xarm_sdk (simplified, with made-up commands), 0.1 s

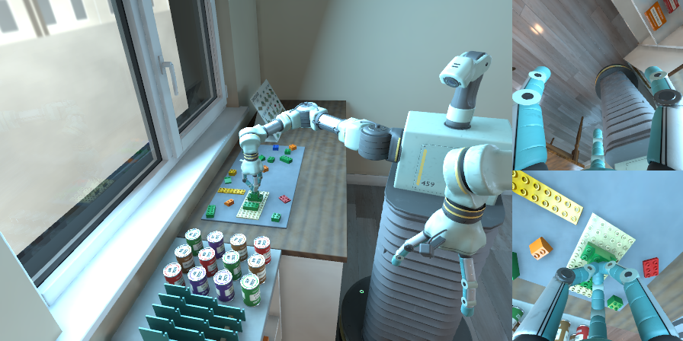R 65 -681 74, 0 0 -100, -19 98 0, 0, tips 0 -4 146, 5 4 147, -6 4 147. L 511 -17 319, 0 0 -100, 0 -100 0, 142, tips 0 82 147, 71 -41 147, -71 -41 147. Base. Camera 1050 -120 841, -75 -42 -51, -45 89 -7
right.set_servo_cartesian([65.3, -681.3, 74.4, 179.9, -0.2, -169.2])
right.set_gripper_position(0)
right.move_thumb(0.0, -4.3, 146.1)
right.move_index(4.8, 4.3, 147.0)
right.move_middle(-5.5, 4.2, 146.5)
left.set_servo_cartesian([510.8, -16.8, 319.1, -179.8, 0.1, 0.0])
left.set_gripper_position(850)
left.move_thumb(0.0, 82.0, 146.6)
left.move_index(71.1, -41.0, 146.5)
left.move_middle(-71.1, -41.1, 146.5)
base.move(0.0, 0.0, 0.0)

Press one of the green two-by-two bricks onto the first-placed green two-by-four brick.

right.set_servo_cartesian([71.6, -670.5, 92.7, 180.2, 0.1, -162.7])
right.set_gripper_position(222)
right.move_thumb(0.0, 20.8, 128.9)
right.move_index(-26.2, -15.5, 118.4)
right.move_middle(24.6, -14.5, 119.2)
left.set_servo_cartesian([510.8, -15.5, 319.4, -179.8, 0.1, 0.0])
